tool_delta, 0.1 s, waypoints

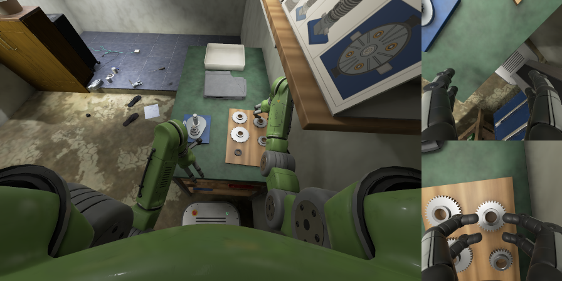R 304 632 516, 5 97 24, 98 0 -21, 36, tips 18 -27 130, 18 25 129, -18 25 129, -18 -25 129. L -97 594 209, 7 100 -1, 62 -5 -78, 126, tips 18 74 147, 18 -74 147, -18 -74 147, -18 74 147. Base. Camera 710, 0 87 49, 100 0 0

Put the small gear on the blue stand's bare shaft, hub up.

R495498530500499500504t500499501i500504501m500504501r500496501 L500500500
